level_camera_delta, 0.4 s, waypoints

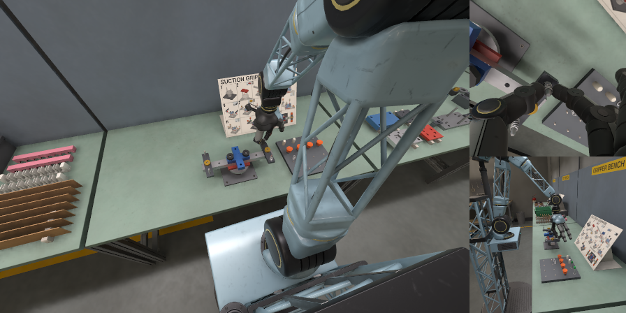R 132 608 541, 4 100 4, 64 -6 76, 8, tips 0 -16 175, 30 100 175, 0 15 178, -30 99 175. Base. Head -17 54. Camera 755, 0 81 59, 100 0 0

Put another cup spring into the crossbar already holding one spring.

R500504500500500500492t500509497i500500500m500486495r500500500 B500500500 E503501
